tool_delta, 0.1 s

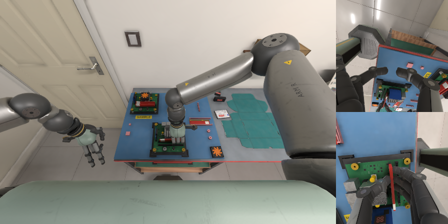R 58 604 249, 10 99 -10, -1 -10 -100, 1, tips 0 -11 144, 23 8 146, 0 8 147, -23 8 147. L -331 555 207, 17 98 3, -17 0 98, 16, tips 0 18 129, 23 -103 129, 0 -16 131, -23 -101 130. Base. Head 0 54. Camera 691, 0 81 58, 100 0 0

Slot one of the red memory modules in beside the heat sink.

R497501500500500500499t500520490i500490496m500490496r500490495 L500500500500500500501t500500500i500500500m500500500r500498499 B500500500
